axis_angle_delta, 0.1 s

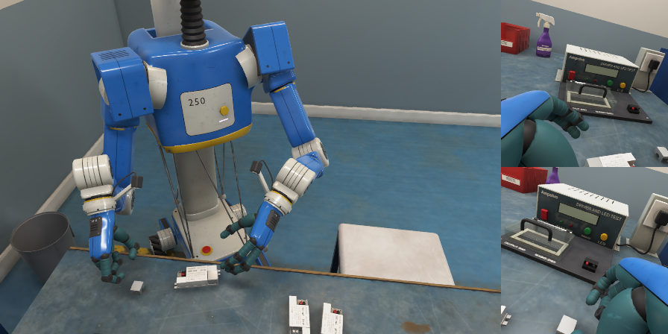R 479 -333 57, 26 33 -91, 79 -61 1, 22, tips 16 21 106, 17 72 108, 6 44 74. L 542 -131 81, -28 -76 -58, -94 35 0, 71, tips 15 -4 125, 21 -90 126, 4 -90 125. Base. Camera 1034 -311 705, -71 35 -61, 45 90 -1

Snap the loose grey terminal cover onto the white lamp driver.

right position: -0.5 0.5 -1.5; rotation: -0.45 0.37 0.81 4.3; gripper: 2.2; thumb: 0.0 0.0 0.0; index: -0.1 0.0 0.0; middle: 0.0 0.0 0.1
left position: -0.3 -0.9 -1.7; rotation: 0.85 -0.36 -0.38 1.6; gripper: 7.2; thumb: 0.0 0.0 0.0; index: 0.0 0.0 0.0; middle: 0.0 0.0 0.0
base: 0.0 0.0 0.0
